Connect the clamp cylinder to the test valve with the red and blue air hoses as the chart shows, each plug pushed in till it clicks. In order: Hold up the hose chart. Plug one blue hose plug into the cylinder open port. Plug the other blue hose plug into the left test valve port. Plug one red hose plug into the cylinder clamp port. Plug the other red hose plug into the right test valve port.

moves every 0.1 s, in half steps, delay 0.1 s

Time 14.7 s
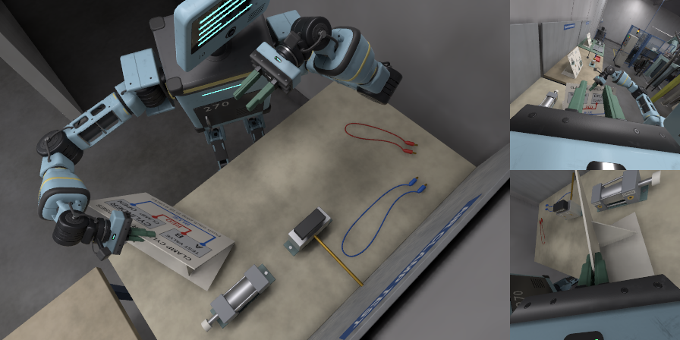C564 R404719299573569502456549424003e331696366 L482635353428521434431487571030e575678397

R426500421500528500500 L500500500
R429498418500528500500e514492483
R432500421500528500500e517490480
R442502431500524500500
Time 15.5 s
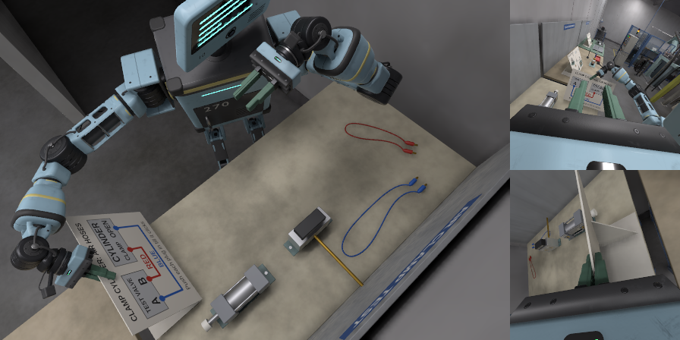C564 R380722272569569477433548443003e336696360 L482635353428521434431487571030e575678397

R497526500
R500516500
hold
hold
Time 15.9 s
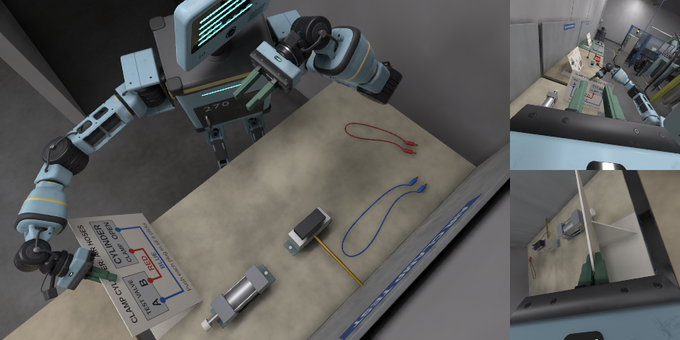C564 R379725271570568478434550444003e337697360 L482635353428521434431487571030e575678397

hold
R501510501
hold
R503510503 B501499501
R504510507 B502497501
R506510509 B503496501
R504510510 B503496501
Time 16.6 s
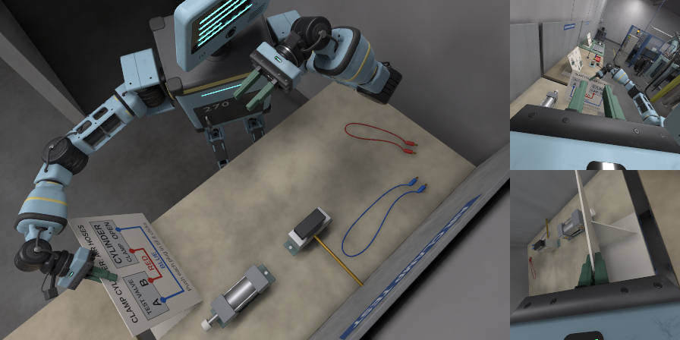C564 R379725271570568478434550444003e336697360 L482635353428521434431487571030e575678397

R504510513500500503500 B504495501
R507510516 B505494501
R505510517 B506493502
R507510519 B506492503
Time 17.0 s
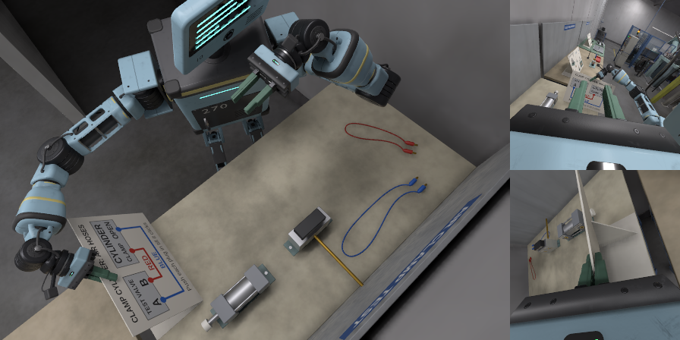C564 R379725271570568477434550444003e332697360 L480635351428521434431487571030e573678395

R508510520500500503500 B507491503
R509510521 B507491502
R511510523500500503500 B508490502
R511510526 B508489503
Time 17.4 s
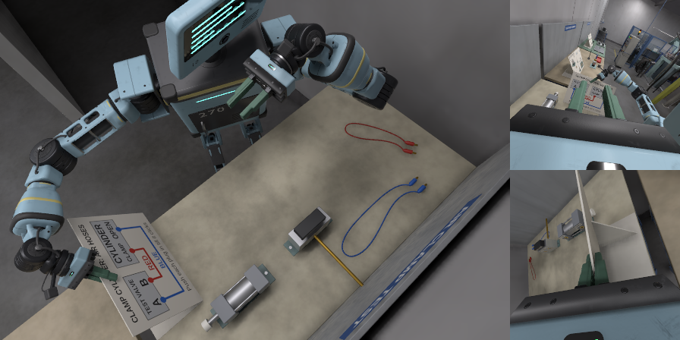C564 R379725271570568477434550444003e326697359 L478635347429521433430487571030e571678392

R511510526 B509489503
R510510526500500503500 B509488503
R512510527 B510488504
R512510530500500503500 B510487504
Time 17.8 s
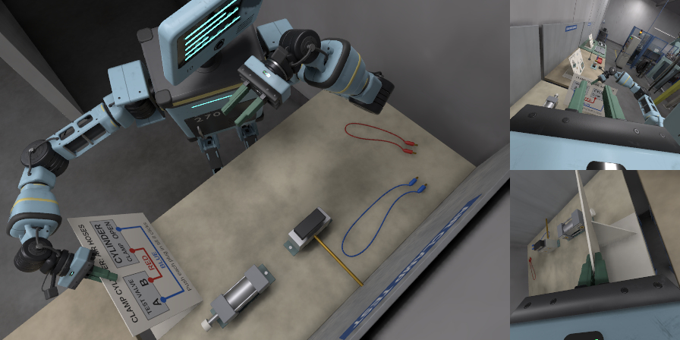C564 R379725271570568477434550444003e320697357 L475635342429521433430487570030e568678388

R512510530 B510487504
R513510532501500501500 B510487503
R513510532 B511487503
R513510532500500503500 B511487504
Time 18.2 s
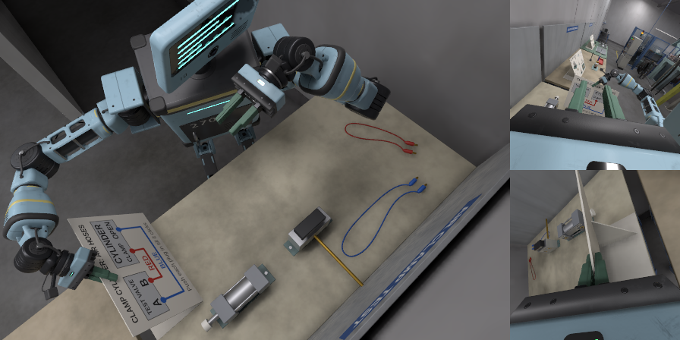C564 R379725271570568477434550444003e313696355 L472635337430521432429487569030e564678384

R513510532 B510486504
R512510532500500503500 B510486504
R512510532 B511487503
R512508532501500501500 B511487503
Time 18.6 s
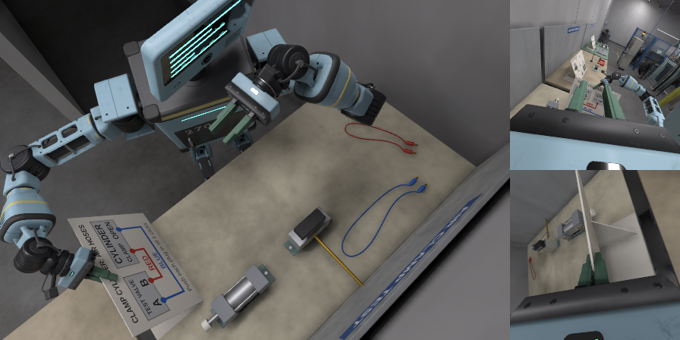C564 R379725271570568477434549444003e307695352 L469635331431521431428487568030e561678379

R514508531 B510487503
R512508529500500503500 B509488504
R511508528 B509488504
R511508528501500502500 B509489503
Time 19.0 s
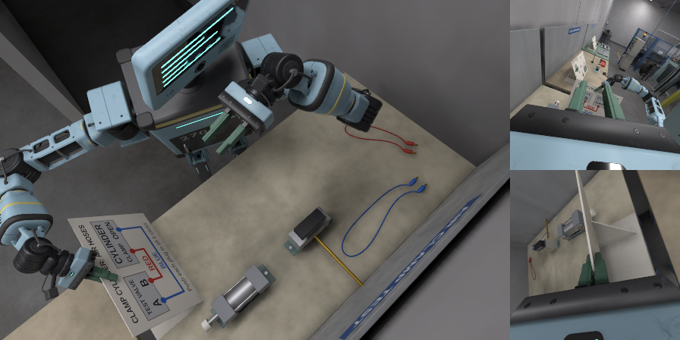C564 R380725271570568477434550444003e302694349 L466635325431521430427487568030e557678374

R512508526 B509489503
R511508525 B508490503
R511508525500500503500 B508490503
R509508523 B507491502
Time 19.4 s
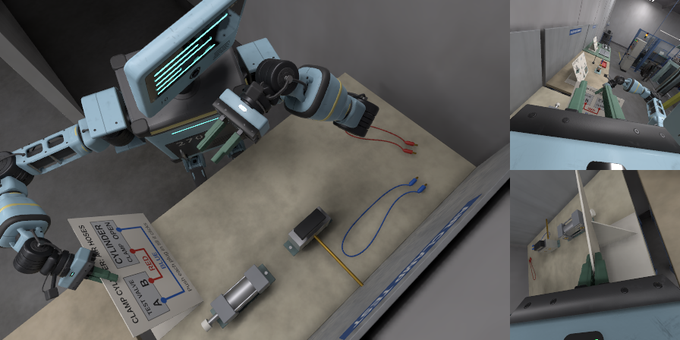C564 R380725271570568477434550444003e297693346 L464635320432521430427487567030e554678370

R510508521 B507491502
R507508518 B506492502
R506508516501500502500 B505494502
R506508513 B504495502
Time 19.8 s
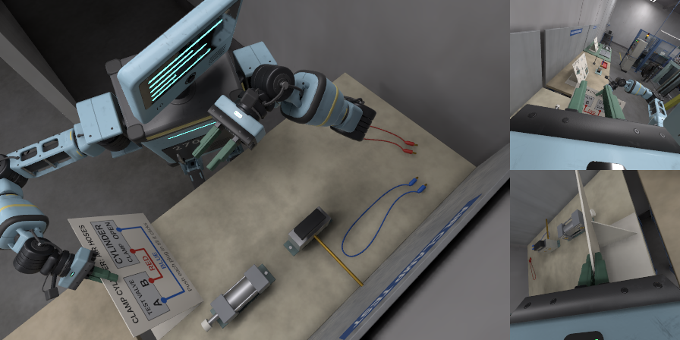C564 R380725271570568477434549444003e294692344 L462635317433521429426487566030e552678367

R506508513 B504495501
R506508510 B503496501
R504508507 B502497501
R502508506
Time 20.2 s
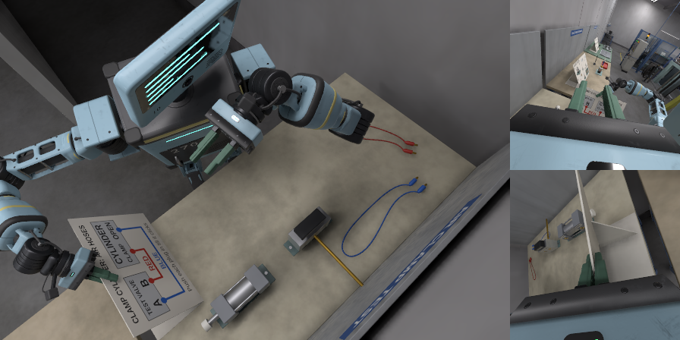C564 R380725271570568477434550444003e293692343 L461635314433521429426487566030e551678365

B501499500
hold
hold
hold
R500500500500500500500 L518500477503492503500
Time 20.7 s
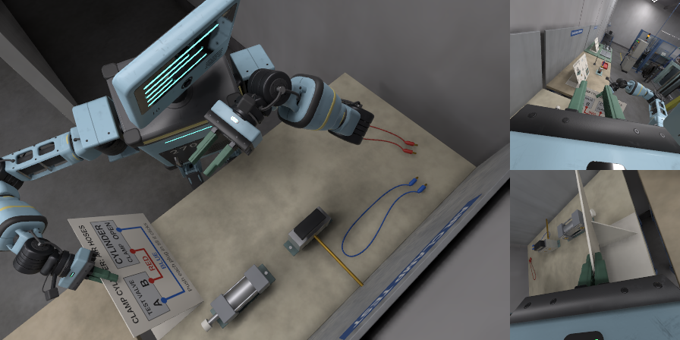C564 R380725271570568477434550444003e292692342 L461635314433521429426487566030e551678365

L538500455507484505500
L557502434511478507500
L570500421512474508500
L575500415512470511500
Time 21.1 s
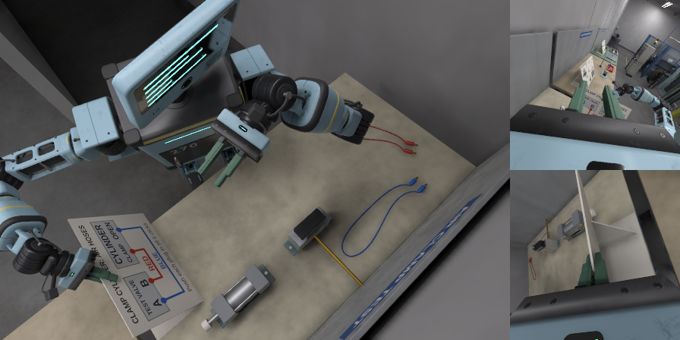C564 R380725271570568477434550444003e292692342 L468635305440522423420482557030e551678366

L576502413512470511500
L576502413513470510500
L577502415513468510500
L576502416510468509500
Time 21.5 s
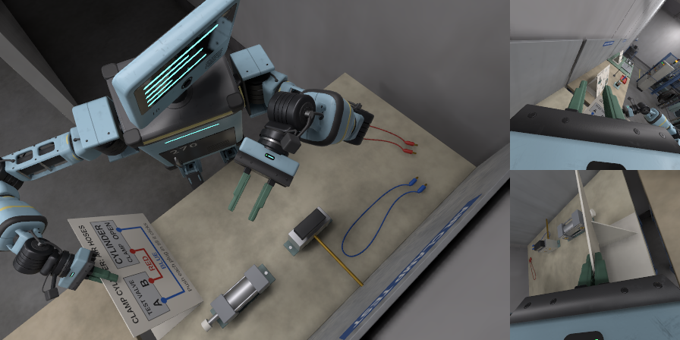C564 R380725271570568477434550444003e292692342 L484636287455526414412471537030e550678365

L576502416512470508500
L576502416513470510500
L576504419512468511500
L581510425512466511500
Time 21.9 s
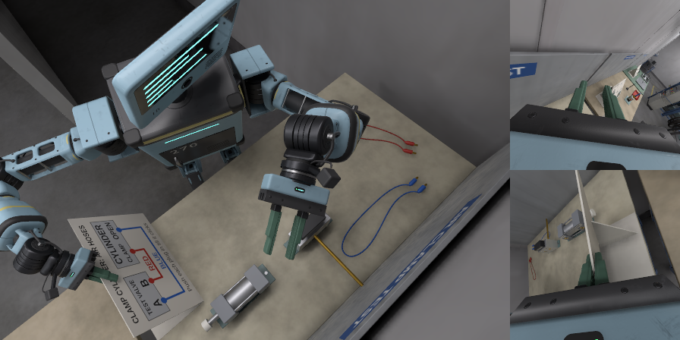C564 R380725271570568477434550444003e292692342 L501636268473533409408462513030e546674361

L587520438515464511500
L592538467516462513500
L592556499516460513500
L586568528515462511500e540522532
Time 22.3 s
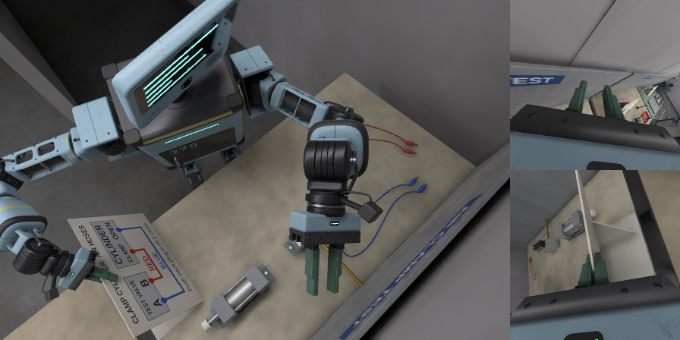C564 R380725271570568478434550444003e292692342 L519641256494541409412454485030e542671358

L575570547513468510500
L572572555513470510500
R500500500 L569576555513470510500
L566574554513470510500
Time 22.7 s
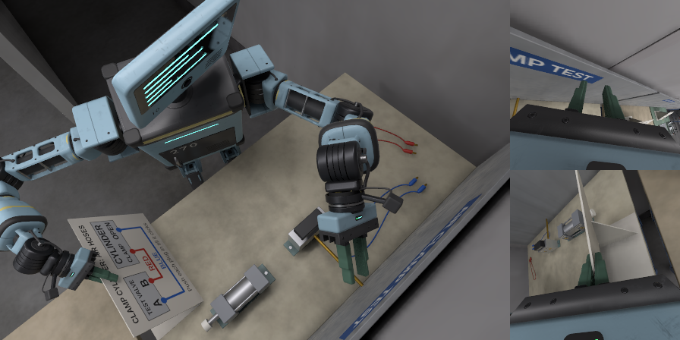C564 R380725271570568478434550444003e292692342 L537656264513551415423451459030e551678366

L567574556513470510500
L567574556513470510500
L567574556513470510500
L567574556513470510500
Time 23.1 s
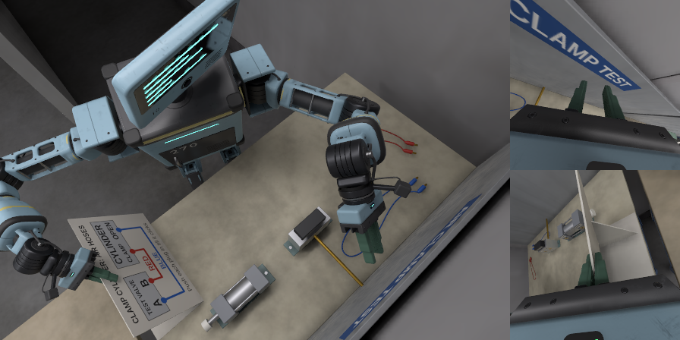C564 R380725271570568478434550444003e292692342 L551672277527560424439450439030e559685376

L566574557513470510500
L566574557513470510500
L566574557513470510500e520516546
L566574557513470510500
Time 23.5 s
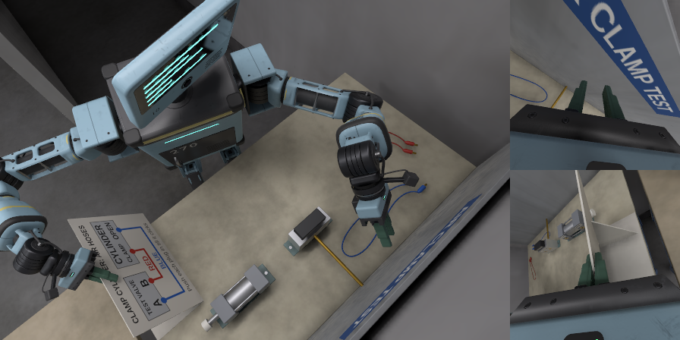C564 R380725271570568478434550444003e292692342 L565688289538568438458453422030e565691385

L566572557513472510500
L564572558513472510500
L564572558513470510500
L564572558513470510500
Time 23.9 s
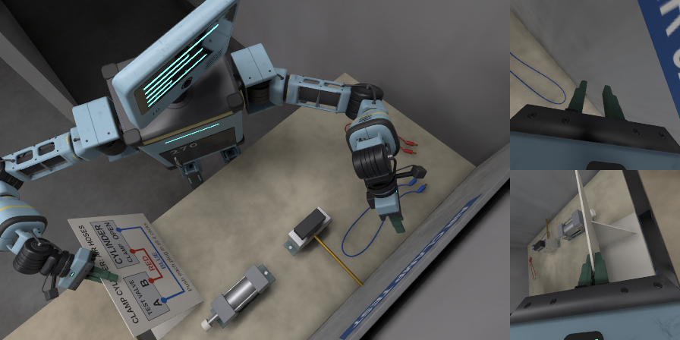C564 R380725271570568478434550444003e292692342 L580704302545577454479459411030e568695395

L564574558513470510500
L563574560513470510500
L563572560513470510500
L561572558513470510500
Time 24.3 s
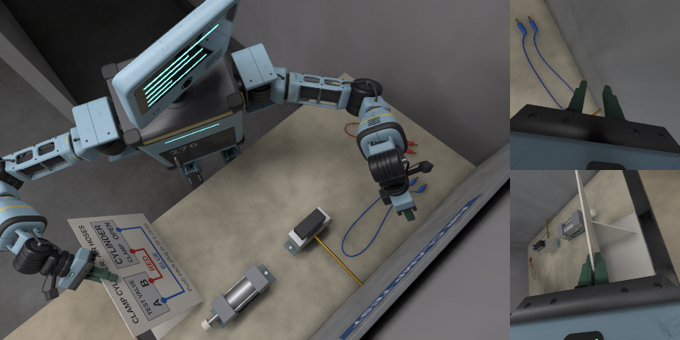C564 R380725271570568478434550444003e292692342 L594720315547584472503467406030e570699403

L561572558513470510500
L560572559513470510500
L560570559513470510500
L560570557513472510500
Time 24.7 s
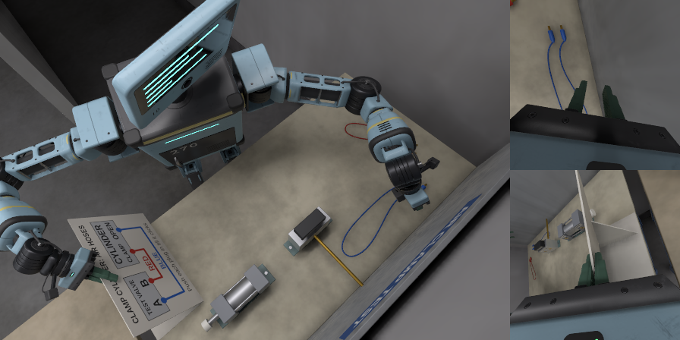C564 R380725271570568478434550444003e292692342 L607736327545589492527478406030e570702407

L560572557513472510500
L559572558512470508500e498508491
L559570558512470508500
L555564553510472509500
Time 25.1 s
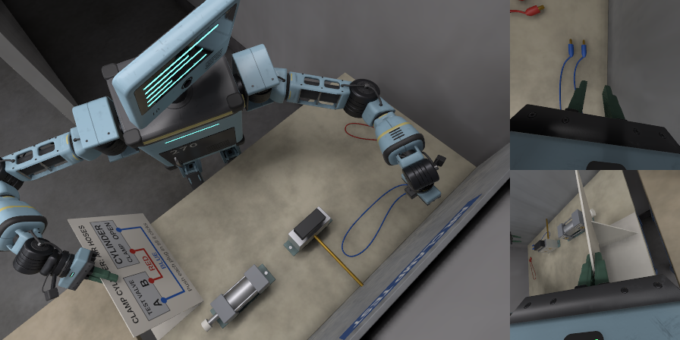C564 R380725271570568478434550444003e292692342 L620751340538592510548489413030e570704406

L546558545509476508500
L534540534507482505500
L521524522505490503500
L510512509504496502500
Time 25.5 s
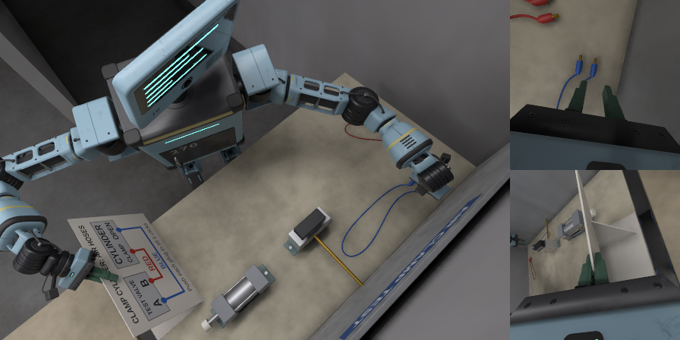C564 R380725271570568478434550444003e292692342 L630763350529593522564498423030e568707400

L505506503
hold
L500502500
hold
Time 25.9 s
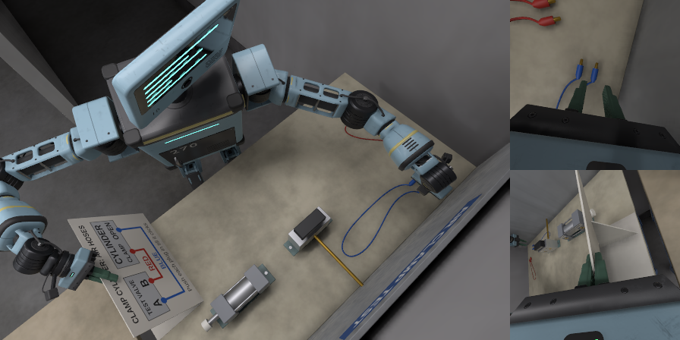C564 R380725271570568478434550444003e292692342 L632765352528593525565500424030e567708398

hold
hold
L504518505
L509540508
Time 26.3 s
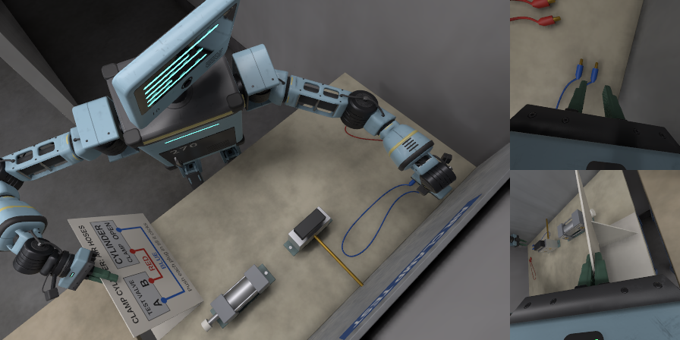C564 R380725271570568478434550444003e292692342 L632765352528593524565500424030e567708398

L510552509500502500500
L513554510
L513552510
L510544509
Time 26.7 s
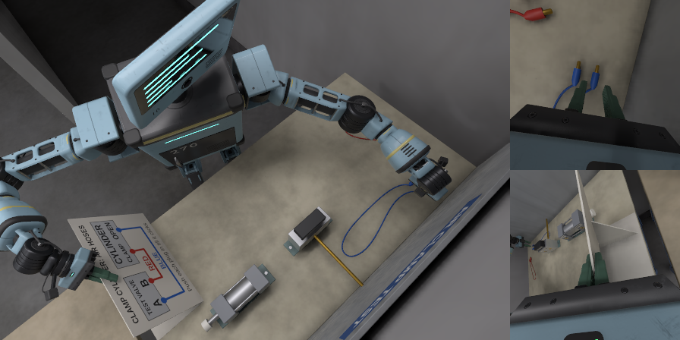C564 R380725271570568478434550444003e292692342 L634777354528593524564500423030e566712396

L510534509
L508526506
L504514505
hold
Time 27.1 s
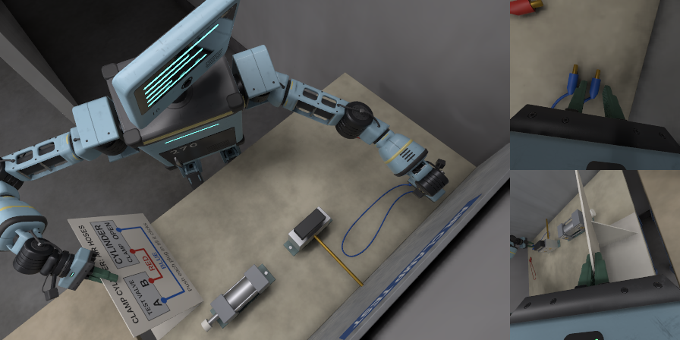C564 R380725271570568478434550444003e292692342 L636783356529593524564500423030e564715392

hold
L500500500500500500470
hold
hold
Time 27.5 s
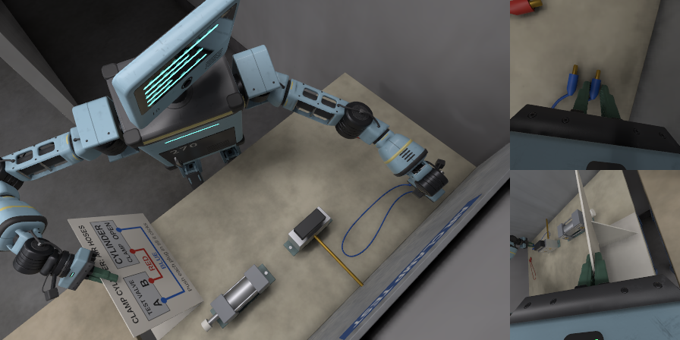C564 R380725271570568478434550444003e292692342 L636784356529593524564500423015e564715392

hold
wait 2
L495476504
L488452510500502500500
L472442513497504500500
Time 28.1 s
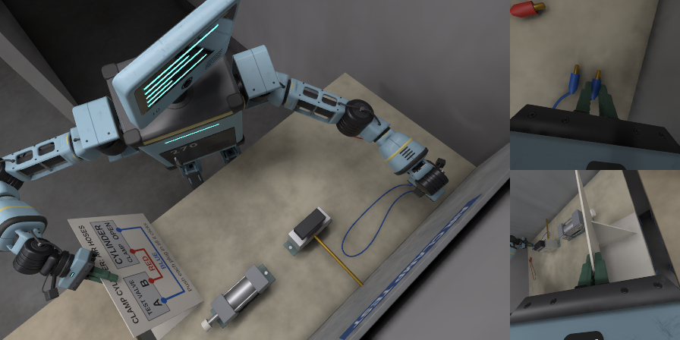C564 R380725271570568478434550444003e292692342 L636780356529593524564500423014e565715394

L453448513497508500500
L434464508496512501500
L416482502496516501500
L403492500494518502500
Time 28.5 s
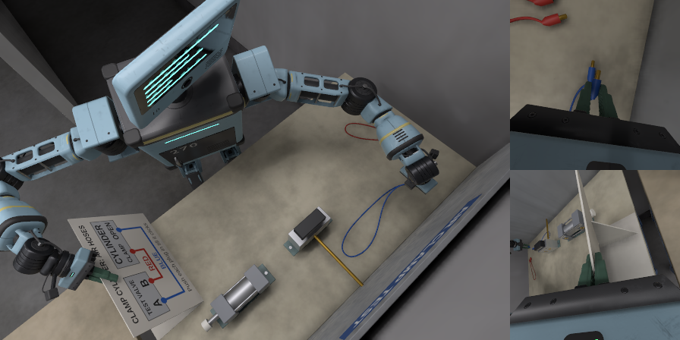C564 R380725271570568478434550444003e292692342 L624771358531593519558497419014e569710412

L395496499494520502500
L391496497494522502500
L388496497494522502500
L388496497494522502500
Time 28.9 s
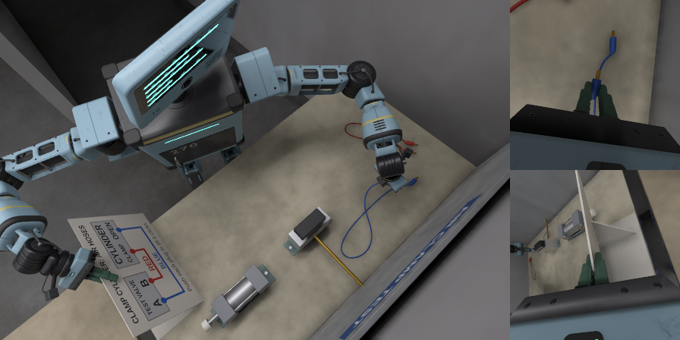C564 R380725271570568477434550444003e292692342 L601769358533594510545494411014e570705426

L390496496494522502500
L390498496494522502500
L390496496494522502500
L388496497494522502500
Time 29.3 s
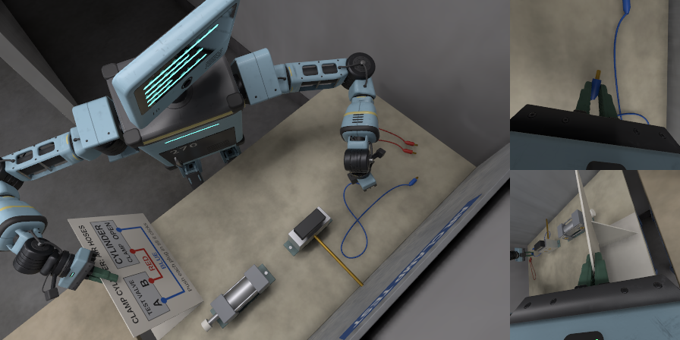C564 R380725271570568477434550444003e292692342 L577768358534594501530490405014e569702432

L390496496494522502500e502496493
L389498491493522504500e502508483
L391496484491522502500e501524470
L390500477493522501500e500538450
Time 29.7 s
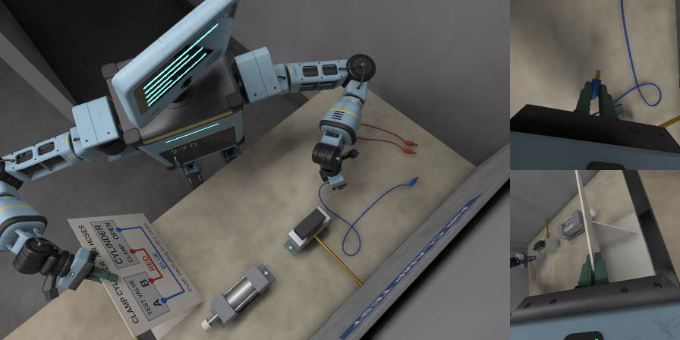C564 R380725271570568477434550444003e292692342 L553767356531594490514485402014e570702431

L394500463493522501500
L398502449494522502500
L405506439496524501500
L411504431494522499500
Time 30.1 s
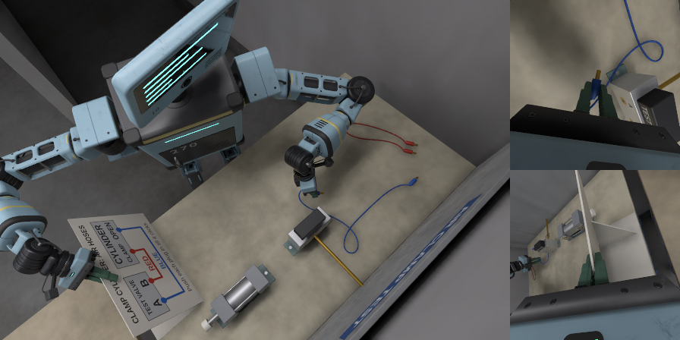C564 R380725271570568478434550444003e292692342 L531768348528594481498481402014e569712417

L413506427493522501500
L413506427493522501500
L414504428493522501500e458532405
L413504427493522501500e454524411
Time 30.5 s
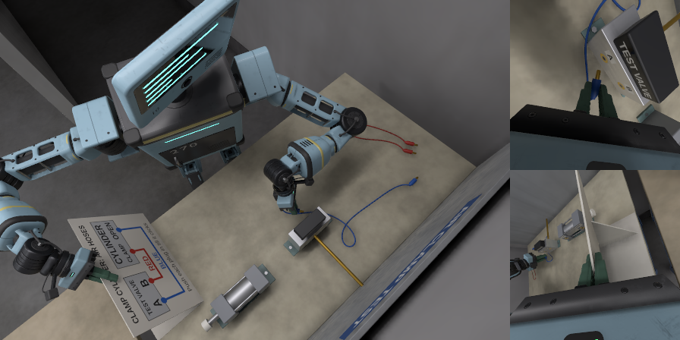C564 R380725271570568478434550444003e292692342 L512769332525593472481476405014e562724395

L413506427493522501500e450522414
L413506427493522501500
L413506427493522501500
L411504428491522502500
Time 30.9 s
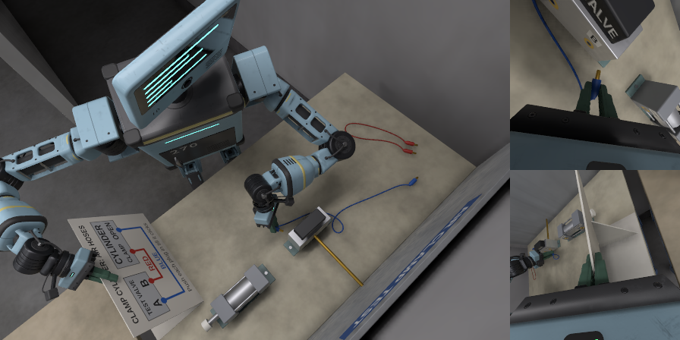C564 R380725271570568478434550444003e292692342 L493770316519591464466472410014e551729376

L413504430491522502500
L413504430494522502500
L414504428494522502500
L413504427493522501500
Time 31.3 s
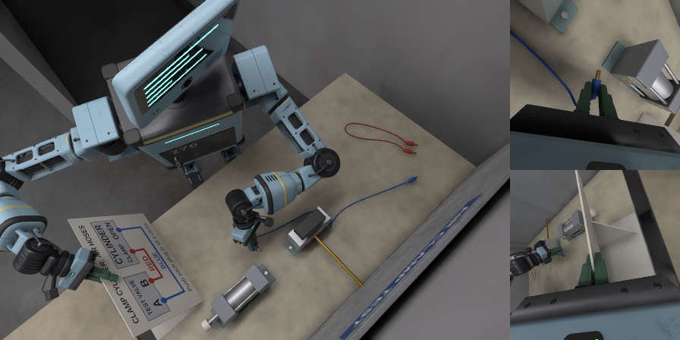C564 R380725271570568478434550444003e292692342 L474771300512590457453467418014e537731361

L411504428493522501500
L411504428493522501500
L413504430491522502500
L417504431491522502500
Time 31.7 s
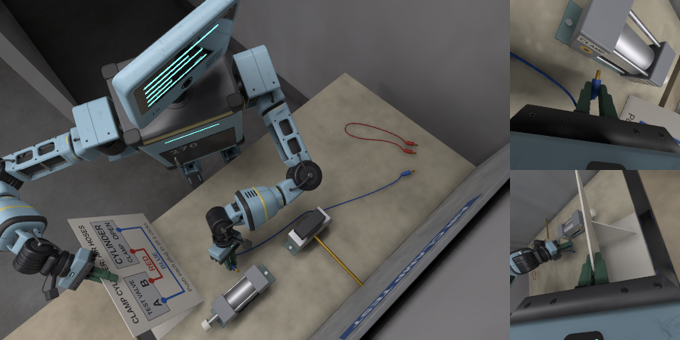C564 R380725271570568478434550444003e292692342 L455772285504587452440463429014e521730350

L421504436493520501500
L432504450496516501500
L446502469496512501500
L466502484497508503500
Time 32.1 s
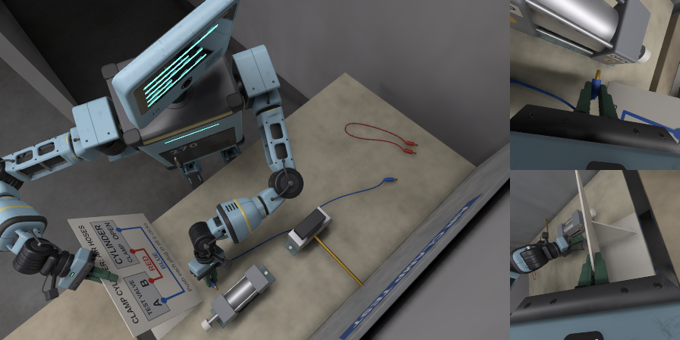C564 R380725271570568478434550444003e292692342 L439773272497585448431460439014e506728344

L490500491
L505500493
L506500495
L505500496
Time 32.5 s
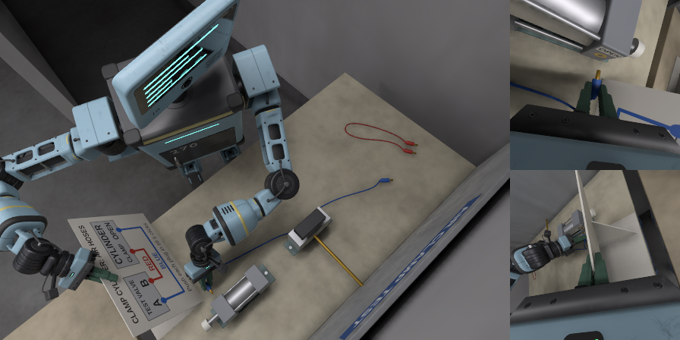C564 R380725271570568478434550444003e292692342 L437773270495585447430459441014e503728343

hold
L502500499
hold
hold
L509500495
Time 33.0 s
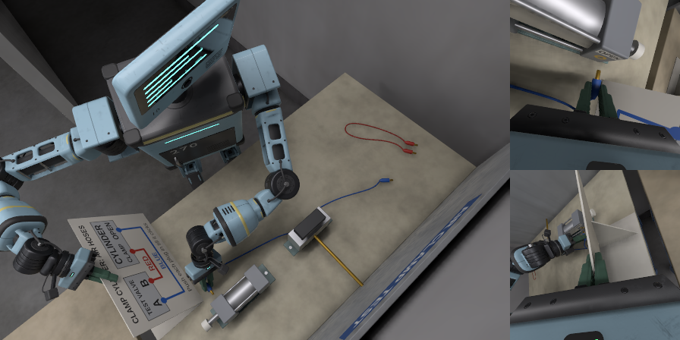C564 R380725271570568478434550444003e292692342 L437773270495585447430459441014e503728343

L517498489500502500500
L517498486
L513500487
L509500490
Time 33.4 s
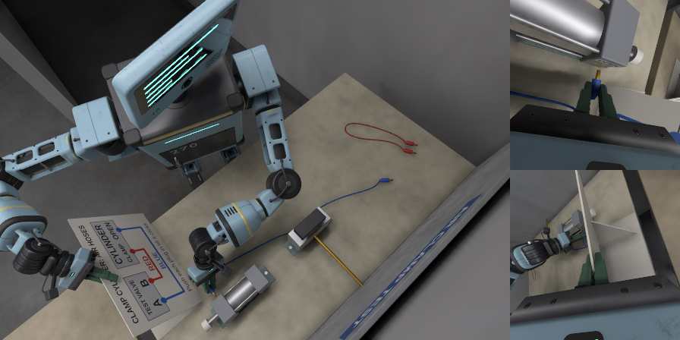C564 R380725271570568478434550444003e292692342 L440773268494585447430459442014e504727343

L509500490
L509500490
L509500490
hold
